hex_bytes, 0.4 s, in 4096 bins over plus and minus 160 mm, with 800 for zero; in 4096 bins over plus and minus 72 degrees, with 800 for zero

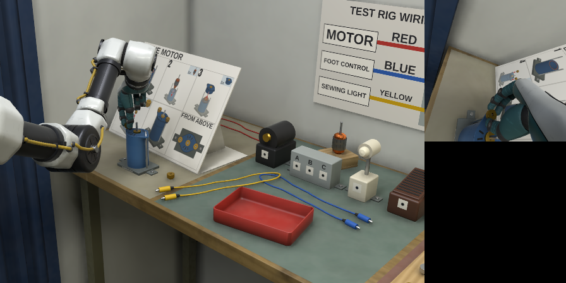R -214 499 1355, 1 100 0, -35 1 94, 12, tips 15 32 124, 24 60 125, 6 59 125, -10 42 57, -22 41 51. Base. Camera 1477, 1 38 93, 100 -2 0

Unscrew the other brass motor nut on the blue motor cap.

8028048017FE7FBADDC7480877281B80B86781380084E80C800800800800800800800800800
